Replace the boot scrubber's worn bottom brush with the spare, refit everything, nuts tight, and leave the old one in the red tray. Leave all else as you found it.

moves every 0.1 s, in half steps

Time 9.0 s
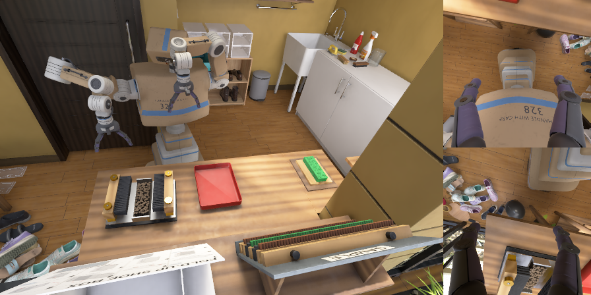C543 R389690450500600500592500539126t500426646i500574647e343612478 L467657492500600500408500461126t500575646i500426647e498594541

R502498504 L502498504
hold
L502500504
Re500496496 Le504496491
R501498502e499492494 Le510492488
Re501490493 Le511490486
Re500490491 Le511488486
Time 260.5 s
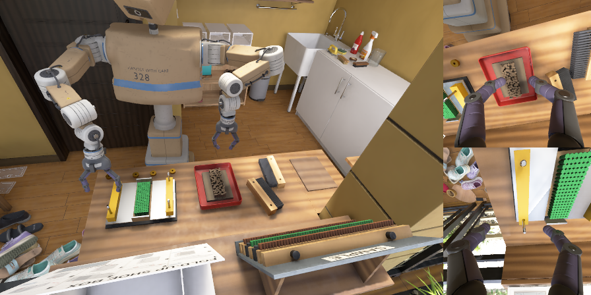C543 R407682384502597476600499507094t500444646i500555647e369603436 L521674445500600500600500504040t500529646i500472647e561583476

L506498504 B497556530
B497563534
B497562535
B497560533
B497555530
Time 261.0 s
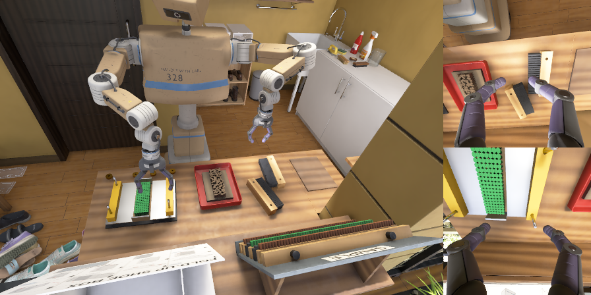C543 R456682387505597476598500519094t500444646i500555647e410603434 L563674462500600500599500516040t500529646i500472647e597583497

B497546525
B498536520
B499522512
B500511506
B501509505
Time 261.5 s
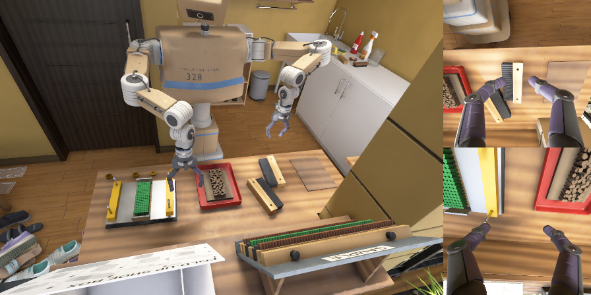C543 R481682391506597476597500525094t500444646i500555647e431603435 L582674473500600500597500522040t500529646i500472647e613582509

B502519511
B503533518
B504544524
B504553530
B504561534
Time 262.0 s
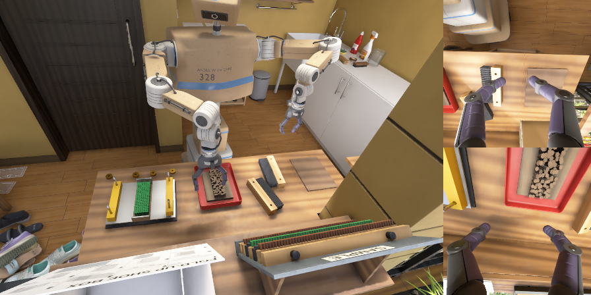C543 R509682395508597477595500532094t500444646i500555647e458603436 L604674484500600500596500530040t500529646i500472647e634583523

B505564535
B505561534
B504556532
B503551529
B503541523
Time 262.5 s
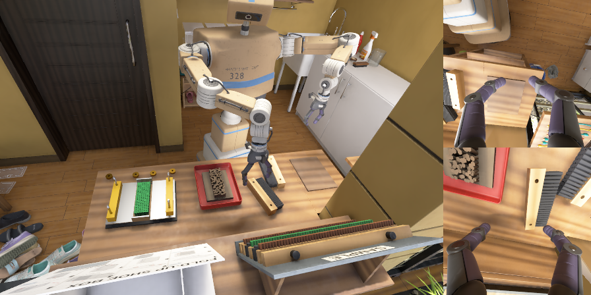C543 R556682407510597478590500544094t500444646i500555647e500603441 L640674507500600500591500541040t500529646i500472647e664583549

B503529516
B502515508
hold
hold
hold
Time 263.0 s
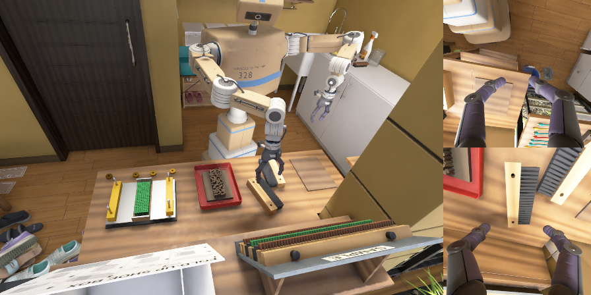C543 R567682411511597478589500546094t500444646i500555647e510603442 L647674512500600500590500544040t500529646i500472647e671582555

hold
hold
hold
hold
R496502502
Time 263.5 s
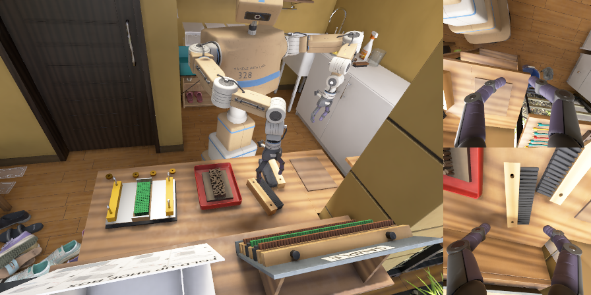C543 R567682411511597478589500546094t500444646i500555647e510603443 L648674513500600500590500544040t500529646i500472647e671583556

R497522504
R500548504
R502576504
R504594504
R503592505
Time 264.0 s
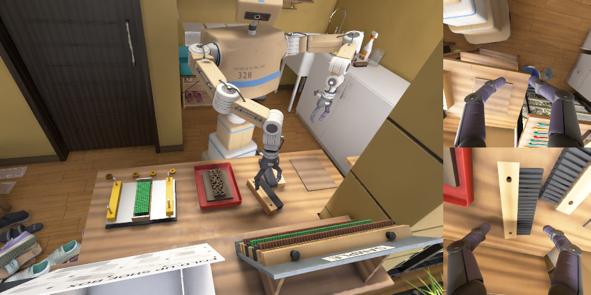C543 R568698411511597479589500546094t500444646i500555647e513612445 L648674513500600500590500544040t500529646i500472647e671583556

R501580506
R499558503
R496538502
R497516504
R496502502
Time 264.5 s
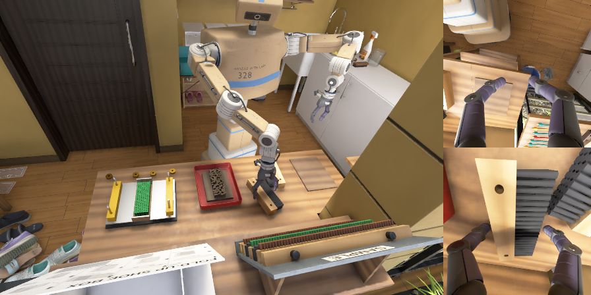C543 R569712412511597478589500546094t500444646i500555647e518621450 L648674513500600500590500544040t500529646i500472647e671583556

hold
hold
Rt500507500i500495500
hold
Ri500495500
Ri500495500
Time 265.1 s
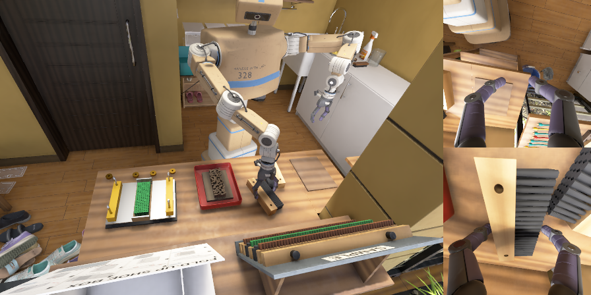C543 R569712411511597478589500546084t500450646i500551647e518621450 L648674513500600500590500544040t500529646i500472647e671583556

Ri500495500
Rt500501500i500495500
Rt500503500i500495500
Rt500504500i500501500
Ri500493500
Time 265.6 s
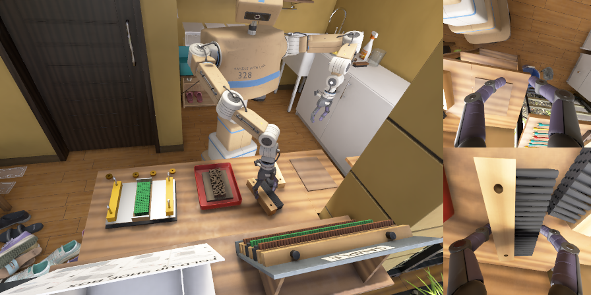C543 R569712411511597478589500546079t500452646i500547647e518621450 L648674513500600500590500544040t500529646i500472647e671583556

Rt500515499i500475497
Rt500525497i500460491
Rt500529496i500457489
R495492503t500532494i500456488
R493468504i500457488
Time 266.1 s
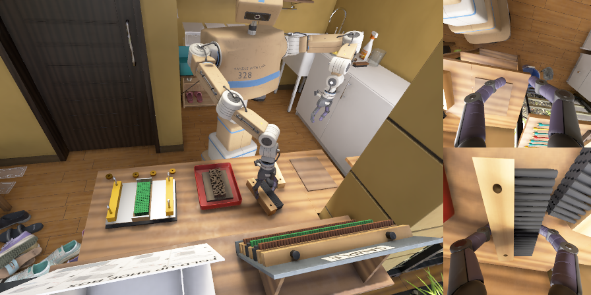C543 R569712412511597478589500546074t500453646i500544646e517621450 L648674513500600500590500544040t500529646i500472647e671583556

R487442500
R462430496
R433434491500502500500
R407448484501504497500
R393464482502506499500e403478470
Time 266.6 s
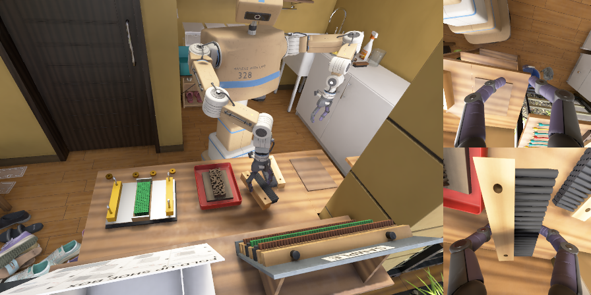C543 R557697409512597478589499545074t500453646i500544646e500613440 L648674513500600500590500544040t500529646i500472647e671583556

R386472481502506499500e403482479
R388474482502506499500e401482489
R387472480502506499500
R387472480500506500500
R390474481500506500500
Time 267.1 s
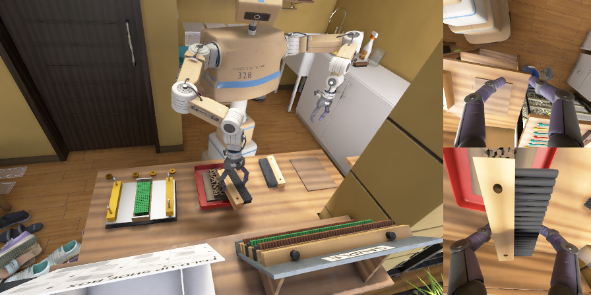C543 R527691403511597477592498540074t500453646i500544646e471608438 L648674513500600500590500544040t500529646i500472647e671583556

R391474483
R387472480502504499500
R392472480502506499500
R393474482501506502500
R393472482501506502500
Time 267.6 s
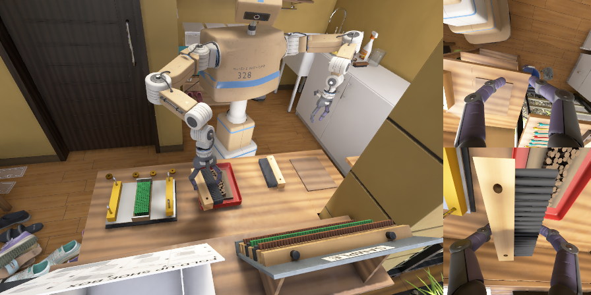C543 R498685397511597478593498536074t500453646i500544646e449604445 L648674512500600500590500544040t500529646i500472647e671583556

R393472482500506500500
R390472481500506500500
R391472483500506500500
R393472482500506500500
R393472482500506500500
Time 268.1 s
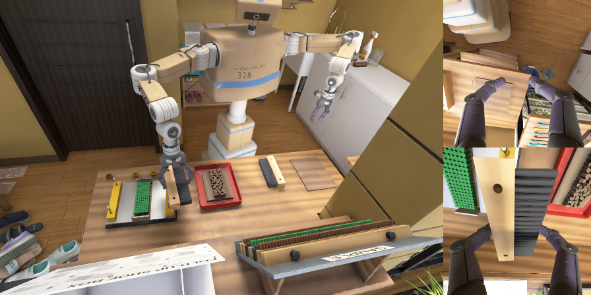C543 R468679392511597478595497531074t500453646i500544646e436601453 L648674512500600500590500544040t500529646i500472647e671583556

R393472482500506500500
R394472481498506501500
R401476485498506501500
R426488490
R457504495501502502500
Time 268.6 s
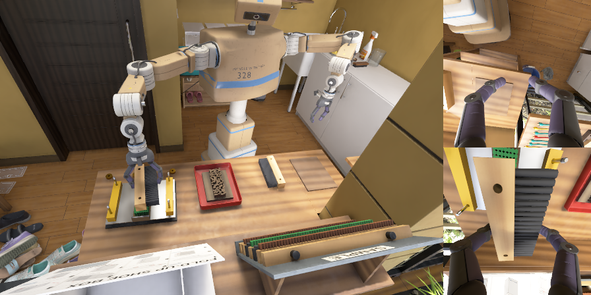C543 R442674386511597477596495526074t500453646i500544646e433599455 L648674512500600500590500544040t500529646i500472647e671583556

R481516498
R498522501
R500516504
hold
hold
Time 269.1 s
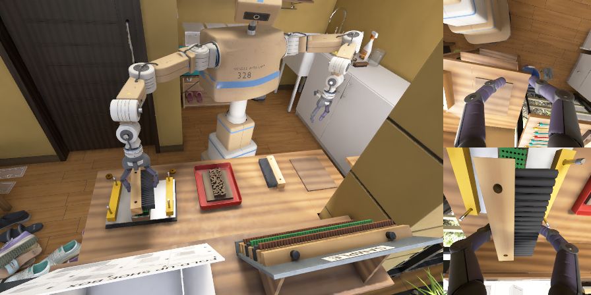C543 R440679386510597478596496526074t500453646i500544646e435601454 L648674512500600500590500544040t500529646i500472647e671583556

hold
hold
R504494503
R506494504
R506494504
hold
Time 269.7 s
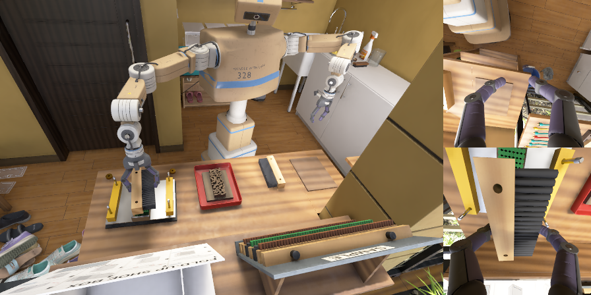C543 R440678386510597478596496526074t500453646i500544646e435601454 L648674512500600500590500544040t500529646i500472647e671583556

hold
B499496497
B498485487
B496473476
R492500502 B495465471
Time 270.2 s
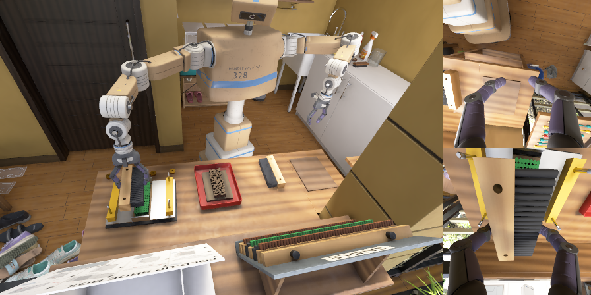C543 R426678388508597477598497521074t500453646i500544646e426601456 L639674505500600500592501539040t500529646i500472647e666583549

B495467473
B497479482
hold
hold
hold
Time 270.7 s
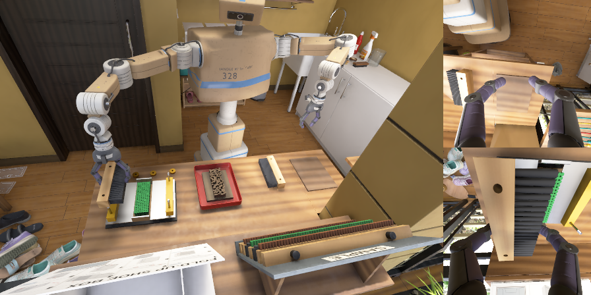C543 R413677390507597477598497517074t500453646i500544646e411601459 L630674498500600500594500535040t500529646i500472647e657583540

hold
hold
hold
hold
hold
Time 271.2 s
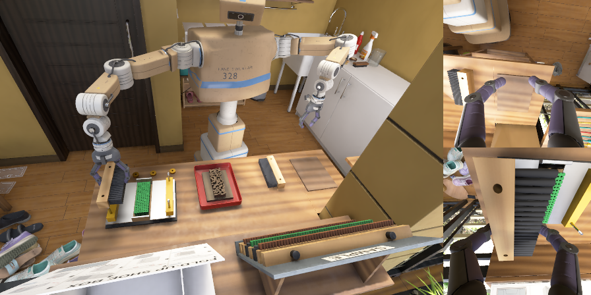C543 R411678390508597477598496517074t500453646i500544646e412601459 L629674498500600500594500535040t500529646i500472647e656583539

hold
hold
R500506504
R500514504
R502510504
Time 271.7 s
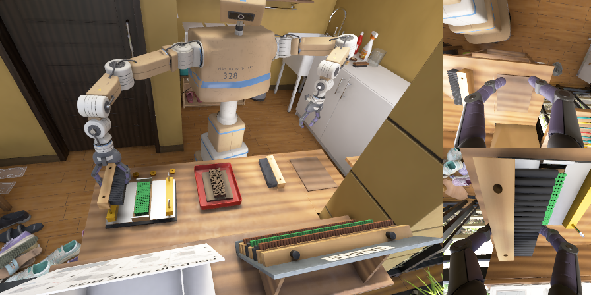C543 R411681390508597477598496517074t500453646i500544646e412602459 L629674498500600500594500535040t500529646i500472647e657583539

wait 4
R500494504
hold
R500494504
hold
hold
hold
R502498504
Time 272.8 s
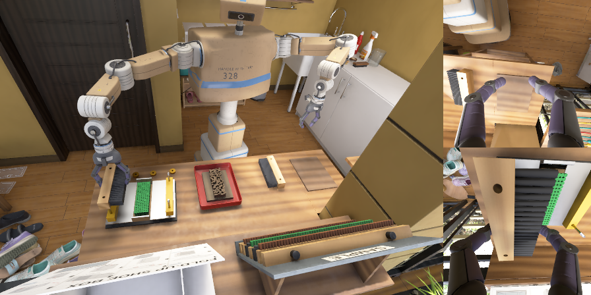C543 R411681390508597477598496517074t500453646i500544646e412602459 L629674498500600500594500535040t500529646i500472647e657583539

R502502504
R501506506499502498500
R501506506
R500506504
R502506504
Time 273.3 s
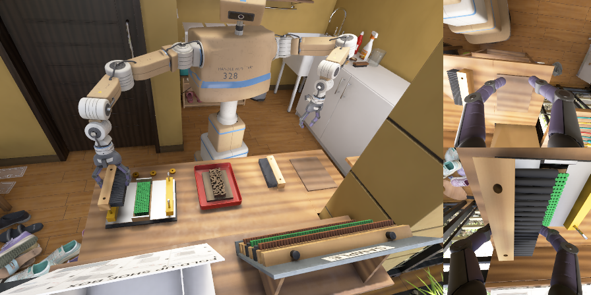C543 R411683390508597477599495516074t500453646i500544646e412603459 L629674498500600500594500535040t500529646i500472647e657583539

R502504504
R502504504
R502504504
R502502504
R502500504
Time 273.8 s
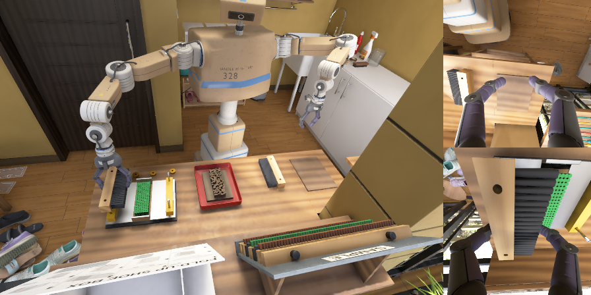C543 R411686390508597477599495516074t500453646i500544646e412604459 L629674498500600500594500535040t500529646i500472647e657583539

hold
hold
R502498504
R500514504
R500532504
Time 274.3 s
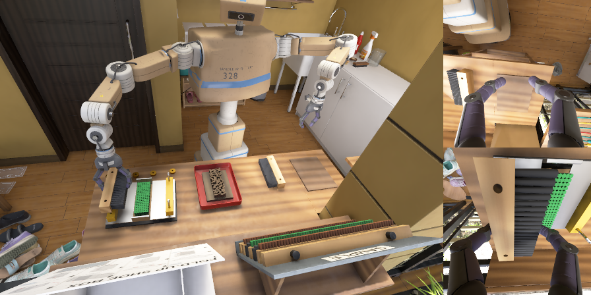C543 R411688390508597477599495516074t500453646i500544646e412605458 L629674498500600500594500535040t500529646i500472647e657583539

R502538504
R502536504
R502526504
R502514504
R502504504
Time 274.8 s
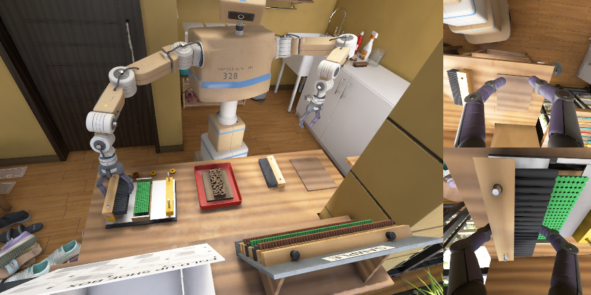C543 R411697391508597477599495516074t500453646i500544646e414609457 L629674498500600500594500535040t500529646i500472647e657583539

R502498504
hold
hold
Rt500524497i500466493 L510502506t500506500i500494500
Rt500508500i500488500 L521506510497500499500t500517500i500482500
Rt500499500i500501500 L536510513t500526500i500474500
